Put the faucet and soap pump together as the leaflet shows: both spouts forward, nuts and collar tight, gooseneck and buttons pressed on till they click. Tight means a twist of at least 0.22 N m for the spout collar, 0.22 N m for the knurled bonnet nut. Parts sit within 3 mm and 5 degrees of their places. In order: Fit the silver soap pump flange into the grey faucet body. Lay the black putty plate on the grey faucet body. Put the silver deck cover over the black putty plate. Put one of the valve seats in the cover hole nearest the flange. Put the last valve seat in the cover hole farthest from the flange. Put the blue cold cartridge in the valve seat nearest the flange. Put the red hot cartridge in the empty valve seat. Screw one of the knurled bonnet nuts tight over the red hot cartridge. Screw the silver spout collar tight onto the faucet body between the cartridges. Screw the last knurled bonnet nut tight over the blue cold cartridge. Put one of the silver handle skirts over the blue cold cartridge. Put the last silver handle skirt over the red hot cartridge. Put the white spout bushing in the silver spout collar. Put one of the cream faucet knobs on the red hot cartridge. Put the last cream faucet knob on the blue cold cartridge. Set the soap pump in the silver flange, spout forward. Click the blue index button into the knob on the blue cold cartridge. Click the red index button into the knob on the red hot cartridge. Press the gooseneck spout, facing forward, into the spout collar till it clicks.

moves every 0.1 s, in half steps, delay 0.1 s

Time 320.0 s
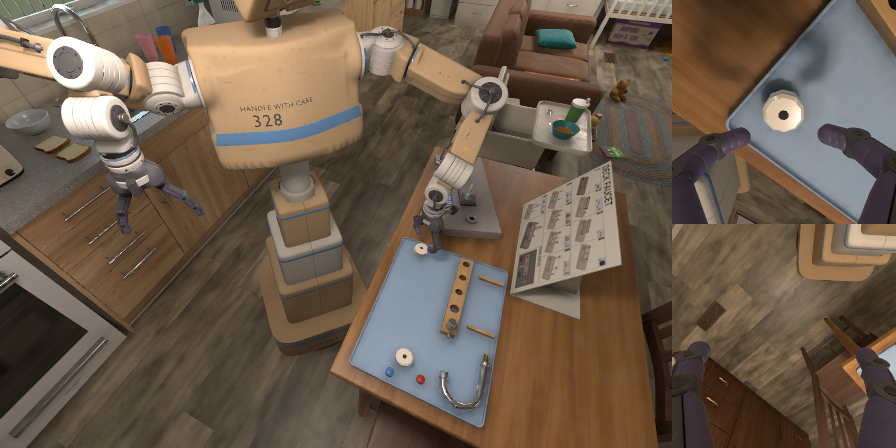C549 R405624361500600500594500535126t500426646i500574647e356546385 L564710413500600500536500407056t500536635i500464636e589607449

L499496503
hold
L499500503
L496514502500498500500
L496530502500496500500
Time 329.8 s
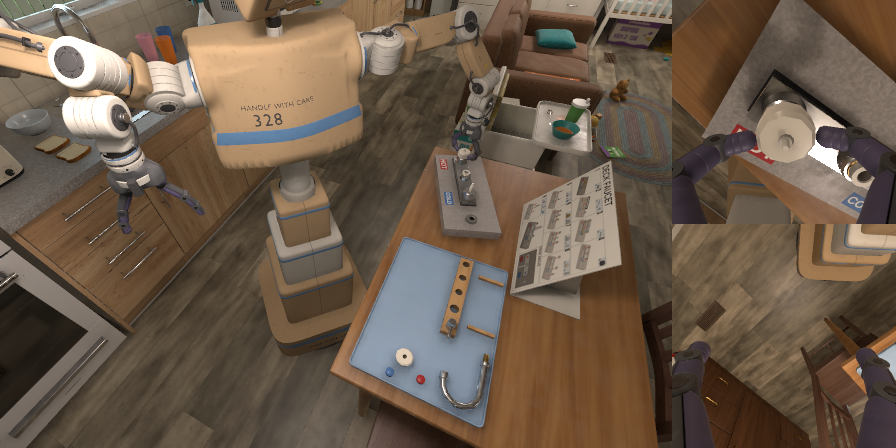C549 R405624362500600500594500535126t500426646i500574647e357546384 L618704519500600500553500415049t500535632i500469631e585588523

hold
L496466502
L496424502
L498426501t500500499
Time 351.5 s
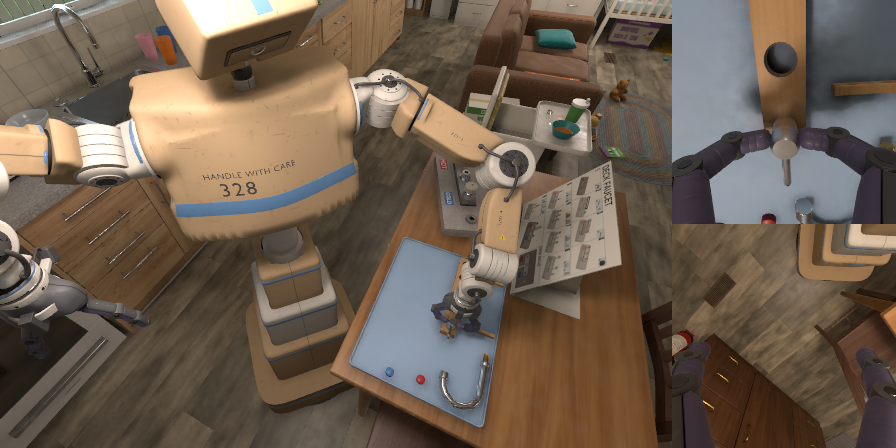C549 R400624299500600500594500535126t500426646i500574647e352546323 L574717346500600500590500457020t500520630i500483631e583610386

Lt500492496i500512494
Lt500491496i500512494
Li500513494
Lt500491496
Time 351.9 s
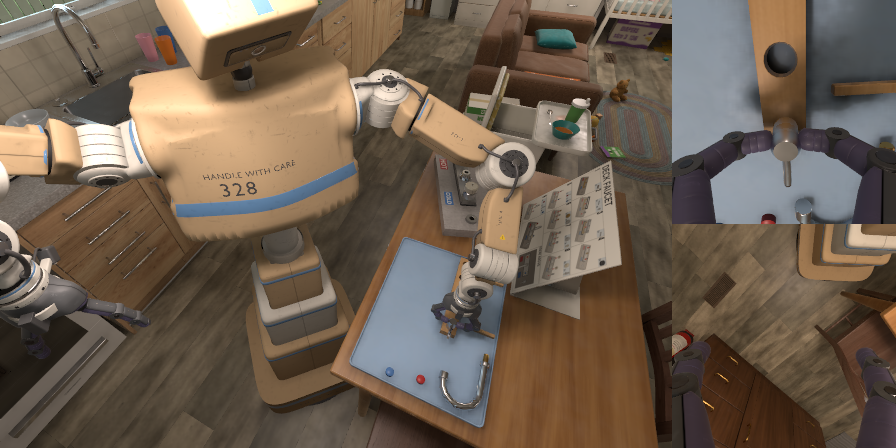C549 R400624299500600500594500535126t500426646i500574647e352546323 L574717346500600500590500457017t500518629i500484629e583610386

Lt500491496i500514493
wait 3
L498496501
L497496499
hold
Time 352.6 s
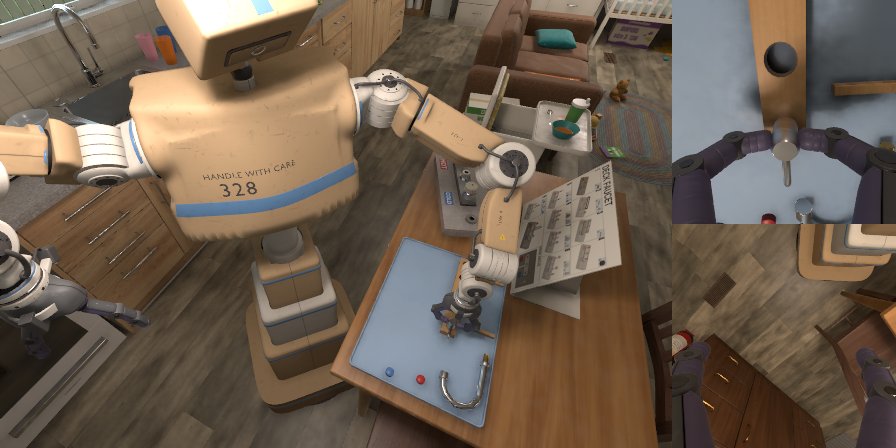C549 R400624299500600500594500535126t500426646i500574647e352546323 L574717346500600500590500457017t500518629i500484630e583610386

hold
L499474503
L501452506500502500500
L510452535500512500500
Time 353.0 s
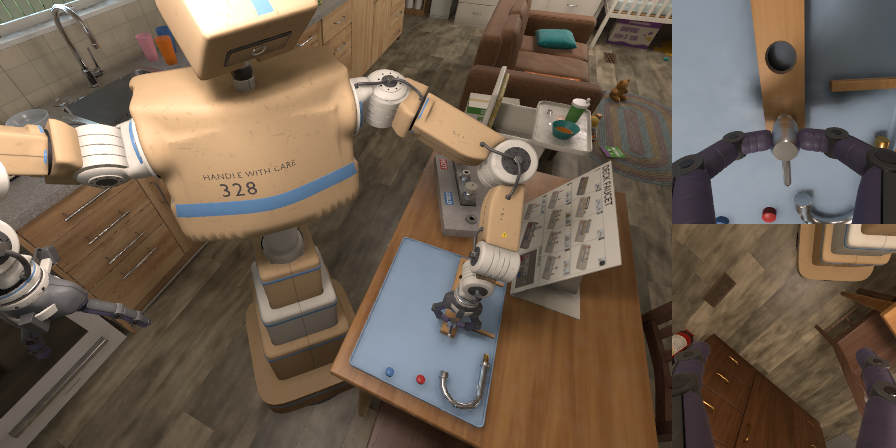C549 R400624299500600500594500535126t500426646i500574647e352546323 L574714346500600500590500457017t500518629i500484630e584609386

L522462569500524500500
L534472599500534500500
L541476618501542502500
L545478625501544502500
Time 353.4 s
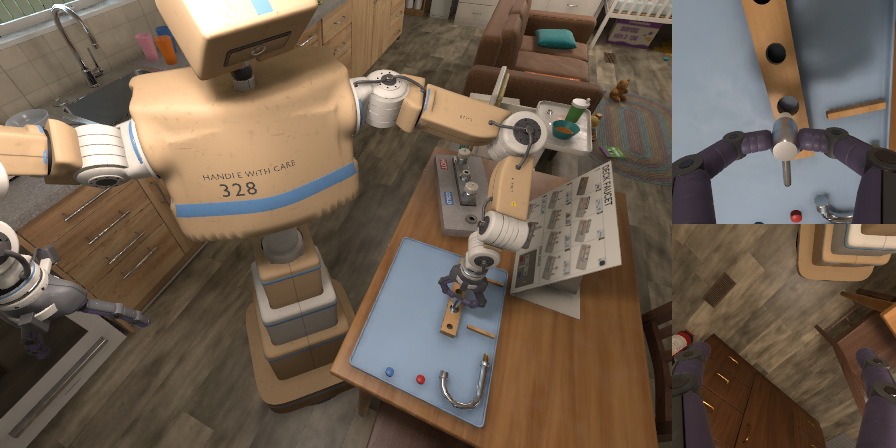C549 R400624299500600500594500535126t500426646i500574647e352546323 L580706363501600500579499439017t500518629i500484630e591602400

L544482628500546500500
L544484628500546500500
L544484628502546499500
L544486628500546500500
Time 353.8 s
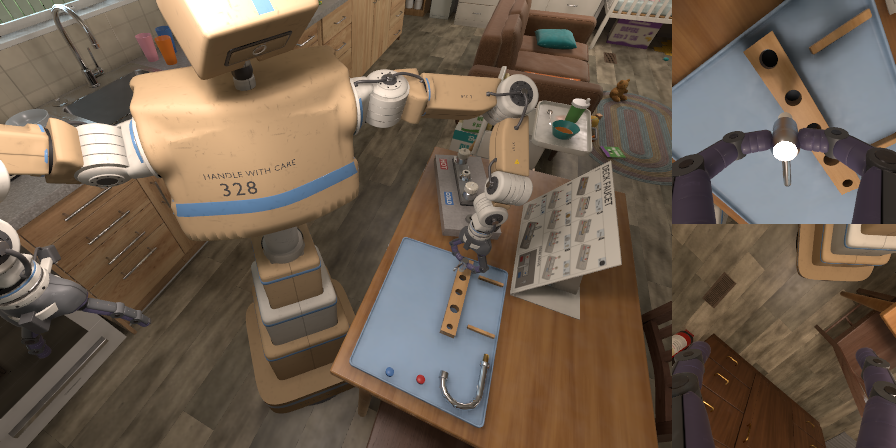C549 R400624299500600500594500535126t500426646i500574647e352546322 L590703391500600500554499416017t500518629i500484630e593596427

L543488626501546502500
Re504500498 L545490625502546499500e466480585
L544492628502546499500e463482576
L542496624500546500500e468482562
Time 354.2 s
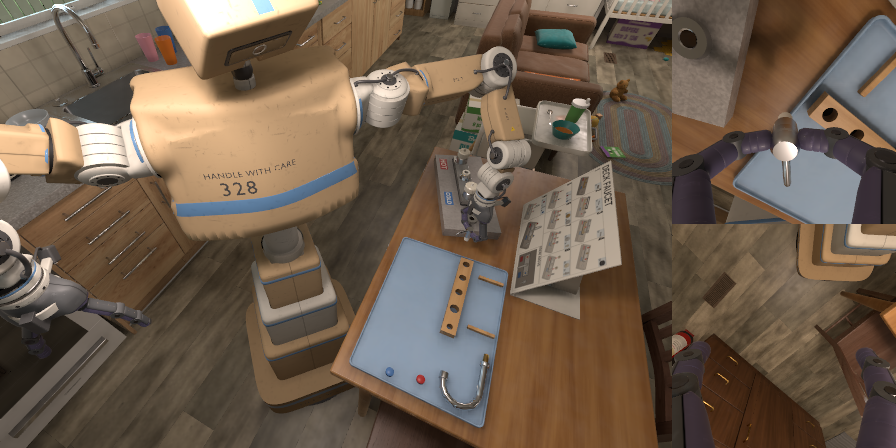C549 R400624299500600500594500535126t500426646i500574647e352546322 L600701418500600500522500402017t500518629i500484630e587590449

L540500619500544500500
L531506592500534500500
L522508563499524498500
L509506533
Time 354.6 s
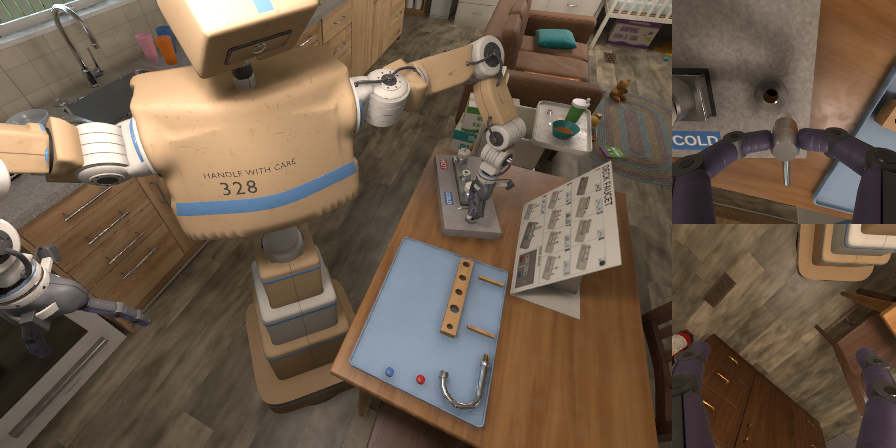C549 R400624299500600500594500535126t500426646i500574647e352546322 L608702441499600500493500400017t500518629i500484630e581586458

L500500509
L498496501502500499500
L498496501
hold
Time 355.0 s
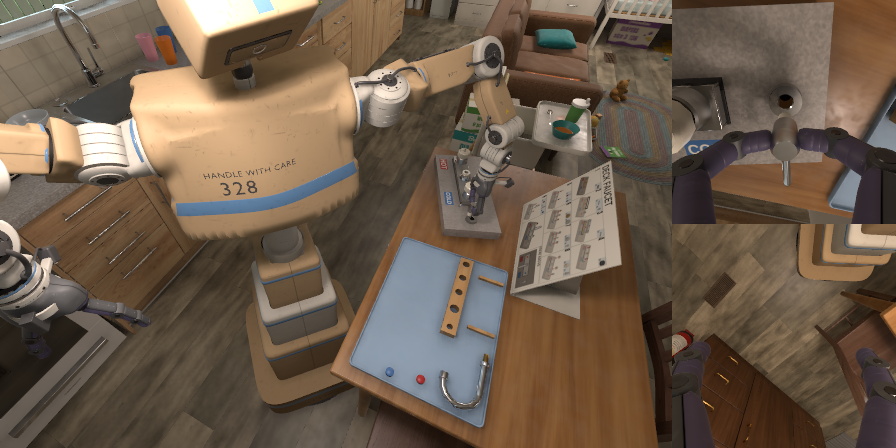C549 R400624299500600500594500535126t500426646i500574647e352546322 L609703443500600500490500400017t500518629i500484630e581586458

hold
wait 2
L496496500
hold
hold
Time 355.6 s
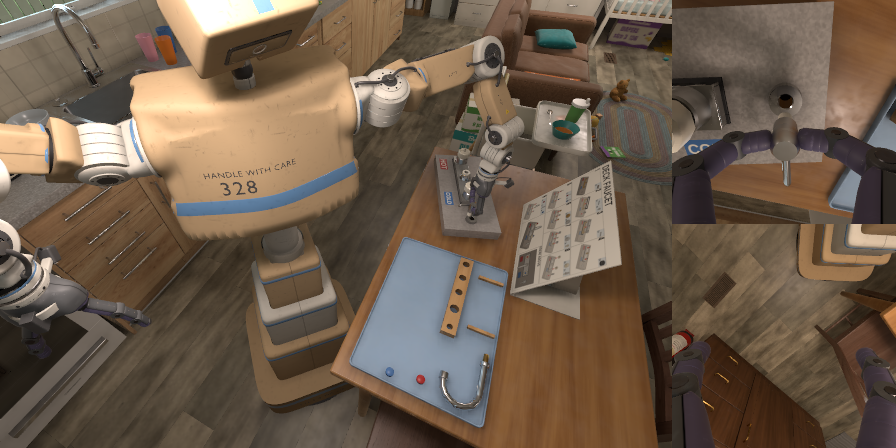C549 R400624299500600500594500535126t500426646i500574647e352546322 L609703443500600500490500400017t500518629i500484630e581586458

hold
L513506498500502504500
L524512495502502508500
L518510496
L504506500
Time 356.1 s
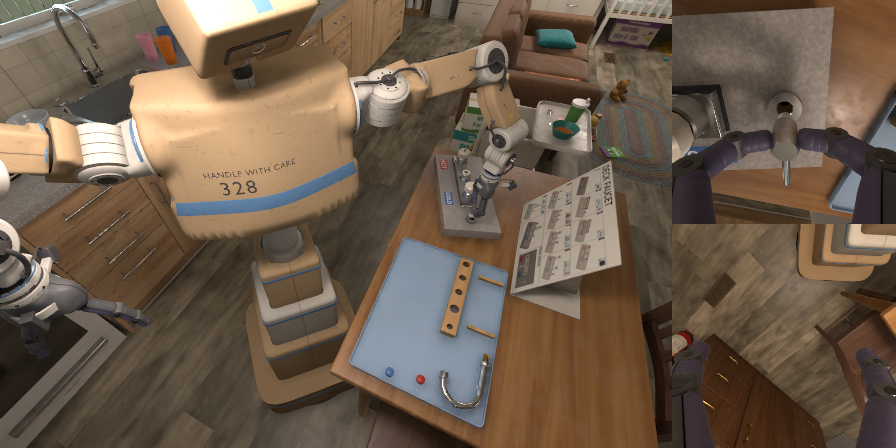C549 R400624299500600500594500535126t500426646i500574647e352546322 L612705443497600501489500401017t500518629i500484630e584588454

hold
hold
hold
Li500515492
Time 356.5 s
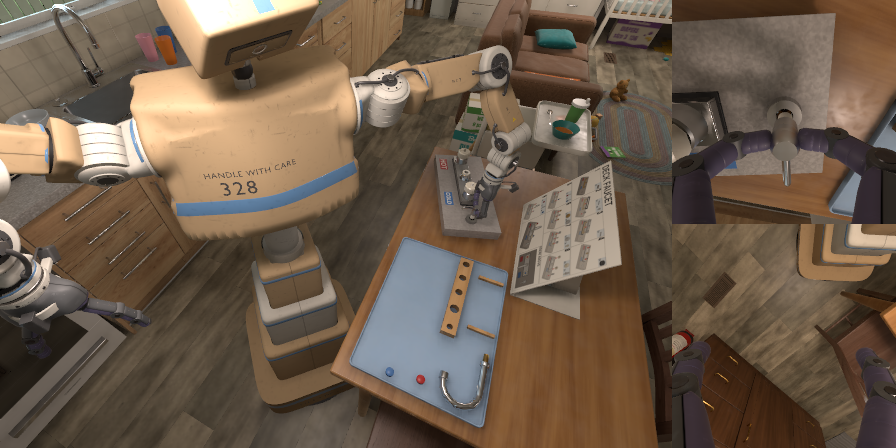C549 R400624299500600500594500535126t500426646i500574647e352546322 L612706443496600501489501401017t500518629i500484630e585589453

L498498501
L498500501
L496502502
L498504501500502500500
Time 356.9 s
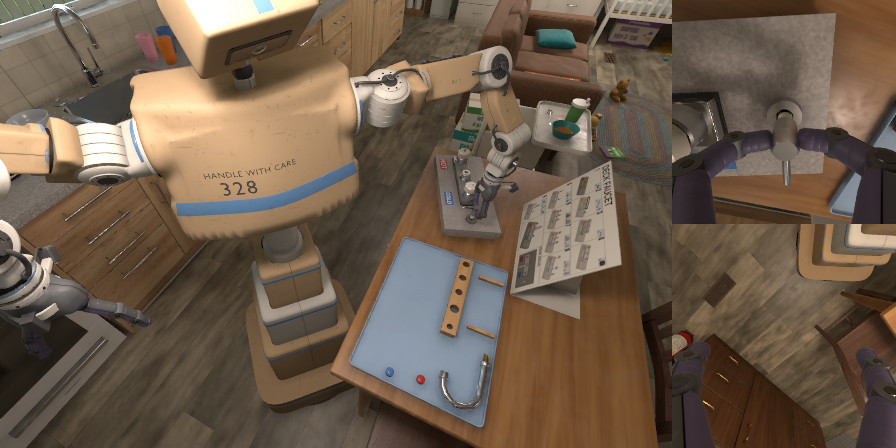C549 R400624299500600500594500535126t500426646i500574647e352546322 L612706443496600501489501401017t500518629i500484630e585589452

L498506501e510498484
L496508502
L497508499
L498506501
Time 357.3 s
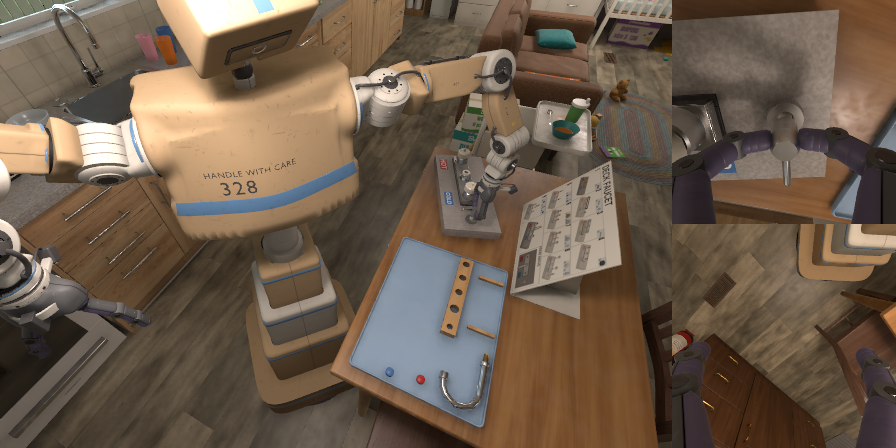C549 R400624299500600500594500535126t500426646i500574647e352546322 L612708443496600501489501401017t500518629i500484630e586589450

L498506501
L498506501
L498506501
L496508502
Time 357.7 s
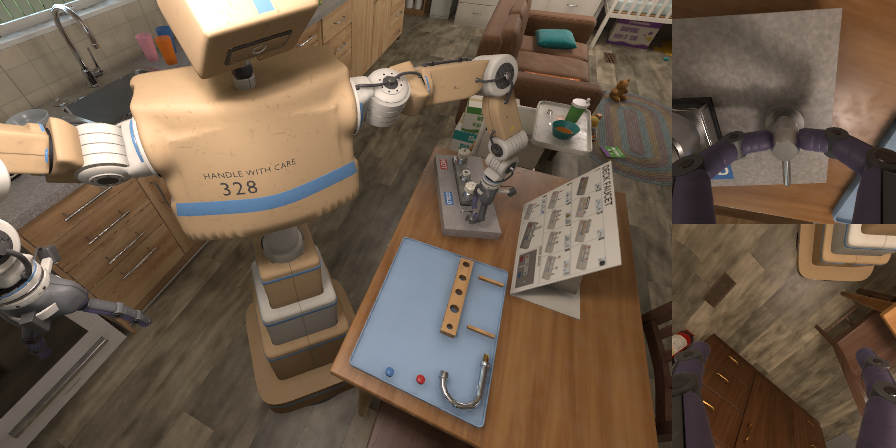C549 R400624299500600500594500535126t500426646i500574647e352546322 L612710443496600501489501401017t500518629i500484630e587591448

L496506502
L498502501
L498496501
hold
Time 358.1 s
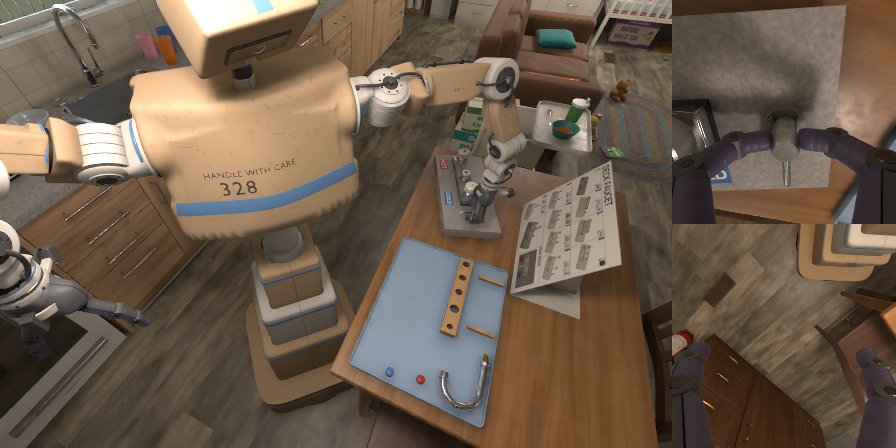C549 R400624299500600500594500535126t500426646i500574647e352546322 L612712443496600501489501401017t500518629i500484630e588592446

hold
hold
hold
hold
